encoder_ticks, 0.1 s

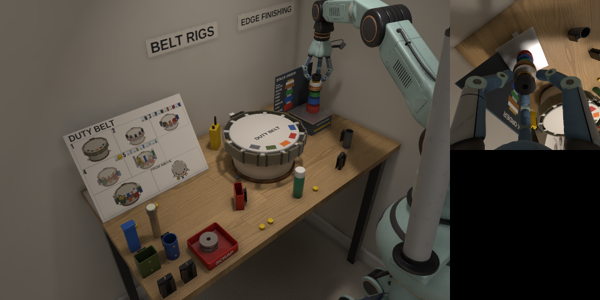R joints 22 49 47 3 77 -147, 608 -244 236, 0 0 -100, -57 82 0, 45, tips 0 -30 146, 26 15 147, -26 16 147. Torso joints 285. Camera -252 790 832, 67 -45 -59, -58 -81 -4
2297,2608,2584,2083,2924,373,45,0,-30,146,26,15,147,-26,16,147,285

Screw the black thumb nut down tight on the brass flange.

2297,2608,2583,2083,2925,365,45,0,-30,146,27,15,147,-27,16,147,285
